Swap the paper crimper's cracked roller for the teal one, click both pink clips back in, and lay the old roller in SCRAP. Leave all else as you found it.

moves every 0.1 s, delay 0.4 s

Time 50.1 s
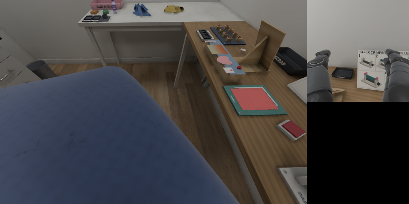C556 R625495325599506515515510402152t500408677i515590678m485590678e541419232 E570556

R499479500e501480501
R499479500e501480501
R499480500e501480502
R498484500e501481504
R498489500e501486504
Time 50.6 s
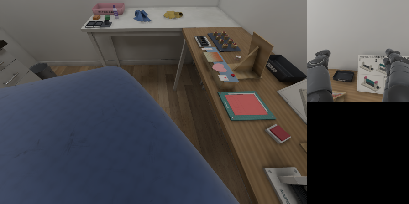C556 R625495325599506515515510402152t500408677i515590678m485590678e541419232 E570556

hold
hold
hold
hold
hold
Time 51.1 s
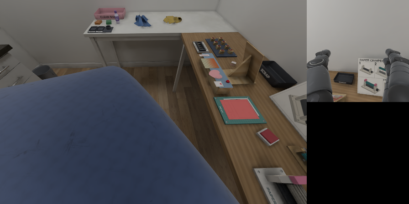C556 R625497325599507516515510402152t500408677i515590678m485590678e541419233 E570556

hold
B499506496
B497515490
B494524483
B492533477
B491542471
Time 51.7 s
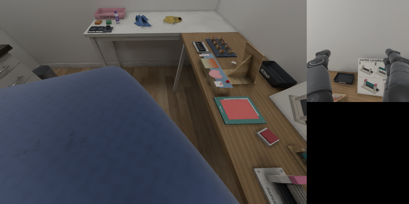C556 R625497325599507516515510402152t500408677i515590678m485590678e541419233 E570556

B490549466
B489556462
B488561458
B487565455
B487568454
